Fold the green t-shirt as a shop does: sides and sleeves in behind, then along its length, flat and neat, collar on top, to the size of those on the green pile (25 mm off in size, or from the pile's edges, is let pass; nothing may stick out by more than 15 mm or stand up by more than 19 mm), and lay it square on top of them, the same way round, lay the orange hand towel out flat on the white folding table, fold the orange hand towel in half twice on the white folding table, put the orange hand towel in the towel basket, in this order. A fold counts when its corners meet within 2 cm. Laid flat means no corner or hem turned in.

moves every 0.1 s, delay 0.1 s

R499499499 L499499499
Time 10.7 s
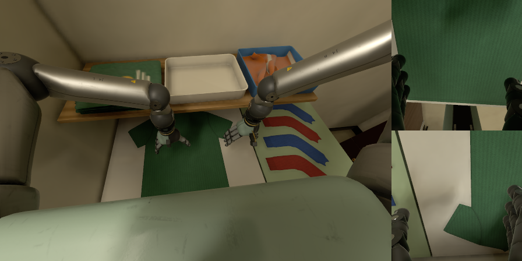C559 R555648327500600499401500488126t500425645i523574647m500574647r477574647e601519313 L473648318501600500599499511126t500576645i523426647m500426647r477426647e405547310 E494559

B495500500
B483500500
L500499497 B467500500
B455500500
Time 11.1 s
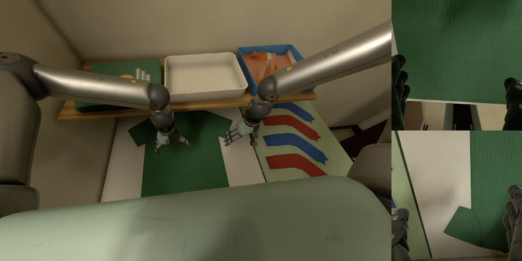C559 R555649325500600498401500488126t500425645i523574647m500574647r477574647e601518309 L473648316501600499599499511126t500576645i523426647m500426647r477426647e406547307 E494559

B448500500
B449500500
B456500501
B469500501
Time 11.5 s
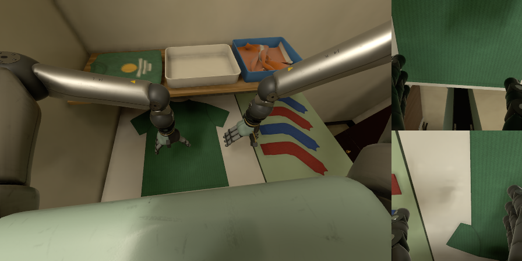C559 R554648328500600500401500488126t500425645i523574647m500574647r477574647e601518317 L473647318501600500599499511126t500576645i523426647m500426647r477426647e405547315 E494559

R499502506 B486500500
hold
hold
hold
